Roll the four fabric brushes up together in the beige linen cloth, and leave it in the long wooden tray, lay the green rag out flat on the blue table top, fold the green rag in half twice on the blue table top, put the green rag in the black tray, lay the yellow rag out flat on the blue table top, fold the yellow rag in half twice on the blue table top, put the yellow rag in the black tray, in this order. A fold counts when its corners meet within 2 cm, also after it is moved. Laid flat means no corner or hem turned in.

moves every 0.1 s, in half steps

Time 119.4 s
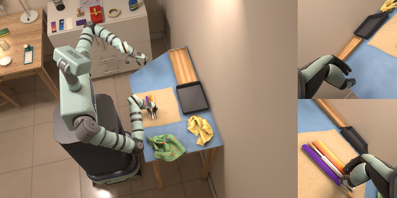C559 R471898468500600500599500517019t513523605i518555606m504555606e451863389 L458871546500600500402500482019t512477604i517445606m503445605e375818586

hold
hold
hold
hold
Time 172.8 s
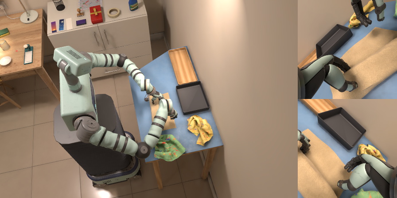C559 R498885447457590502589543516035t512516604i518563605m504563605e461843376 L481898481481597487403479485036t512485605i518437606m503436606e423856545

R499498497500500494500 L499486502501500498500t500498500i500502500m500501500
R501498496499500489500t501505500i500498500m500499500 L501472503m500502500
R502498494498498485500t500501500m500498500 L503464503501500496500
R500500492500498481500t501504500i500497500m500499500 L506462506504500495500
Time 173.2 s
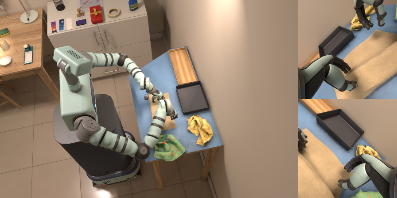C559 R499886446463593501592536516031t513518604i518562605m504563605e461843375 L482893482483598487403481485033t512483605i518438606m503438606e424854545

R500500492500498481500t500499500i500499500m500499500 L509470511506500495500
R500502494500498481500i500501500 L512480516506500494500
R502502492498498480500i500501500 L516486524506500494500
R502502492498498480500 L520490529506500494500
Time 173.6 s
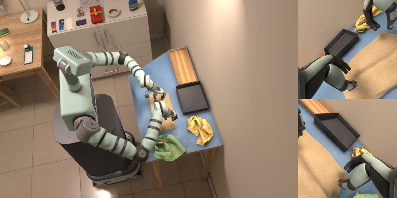C559 R500887445476597501596524517031t513518604i518561605m504562605e458845371 L484889485487599491402485484032t513483605i518438606m503438606e425851547

R500500492500498481500 L525492535509498492500
R500500494500498481500 L525492539509498492500
R499500496498498485500 L521494534506498494500
R499500496499500489500 L514496523506498495500
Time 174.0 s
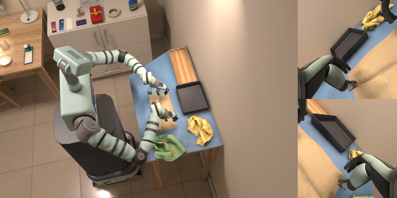C559 R501887443490599499598510518032t513517604i518561605m504562605e456847369 L490888493492600497402491483032t513483605i518438606m503438606e425850550

L507496513
hold
hold
hold
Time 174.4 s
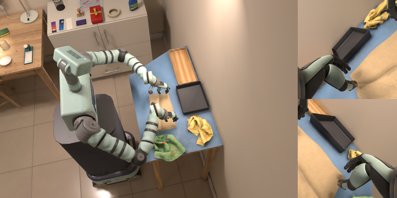C559 R502888443493600499598507518032t513517604i518561605m504562605e456848368 L492888495493600499402493482032t513483605i518438606m503438606e425849550

R495498509504502499500t500494500i500506500m500506500 L500498492495500496500t500501500i500499500m500499500
R492500520511504499500t500492500i500508500m500507500 L505500485491502495500
R487502527515504498500 L507504479487504496500
R487506529517504499500i500503500m500503500 L507508477483504495500
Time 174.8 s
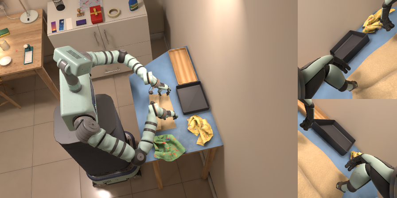C559 R500888447494600506599505516044t512511604i518568605m504568605e455850369 L493888492495600493402494484034t512484605i518438606m503437606e424851549

R487510529517504499500 L505510476485502493500
R487512527515504498500 L505514478487502494500
R489516522513504500500 L505518483489502495500
R493520517509502499500 L504518487490502497500
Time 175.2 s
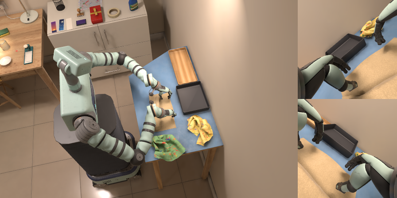C559 R498892453494598518599503514047t512510604i518569605m503569605e453855371 L495892487499598482401497486034t512484605i518438606m503437606e422854548

R495520511 L500518492492502498500
R496520505504500499500 L499522497
R497522501 L498524499
R498524499500500500500 L498522499
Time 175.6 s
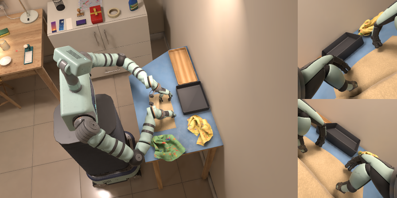C559 R498898454495598521599502514047t512510604i518569605m503569605e451858372 L496898486500598479401497487034t512484605i518438606m503437606e421857547

R498522499 L498520499
R498516499 L498516499
L498508499
R496502499
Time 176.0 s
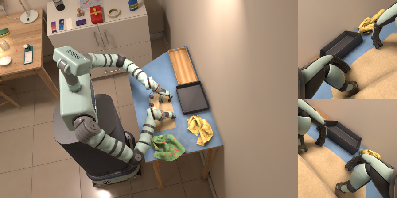C559 R498901454495598521599502514047t512510604i518569605m504569605e450859372 L496901486501598479401498487034t512484605i518438606m503438605e420858546

hold
hold
R496500499t500498500i500502500m500502501 L494502500t500502500i500498500m500498501
R494500500t500492500i500508500m499509501 L492500500t500508500i500492500m500491501
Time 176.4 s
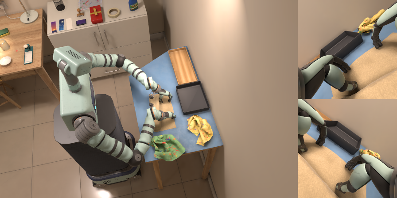C559 R497901454495598521599502514049t512509604i518570605m504570605e449859372 L495901486501598479401498487036t512485605i518437606m503436605e420858546

R494500500t500487500i500513500m499516500 L492500500t500513500i500487500m500484500
R492502500t500483499i500514500m499524499 L492502500t500517500i500483500m500476499
R494502498t500486499i500511500m500526499 L492502498t500518499i500482499m500470497
R496502499i500508499m500522498 L494500498t501515498i500486498m500470496
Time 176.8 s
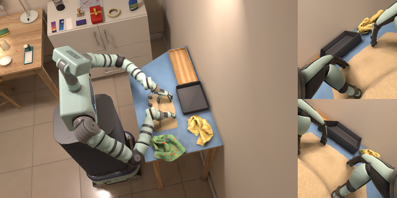C559 R496901454496598521599502514081t512493604i518585605m503589605e449860372 L494901486501598479401498487070t512501605i518419606m504417604e419859546

R496502499m500514497 L494500498m500477495
R494500500 L494498500m500489498
R490498499t501498499m499502499 L492496500m500507503
R490496499m499498501 L490496499i500497499m500513504
